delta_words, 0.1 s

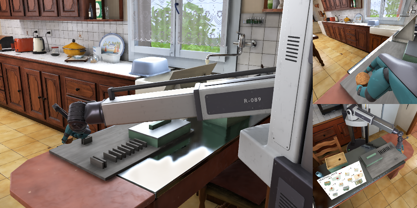R -348 473 1099, -57 79 21, 33 0 94, 13, tips 15 24 122, 14 73 123, 7 32 70, -8 29 65, -17 31 57. Base. Camera 550, 0 29 96, 100 0 0

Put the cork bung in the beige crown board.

R right 8 up 7 away 6 tipleft 1 close 13t502519494i503481497m500500501r500500499l500500501 B500500500
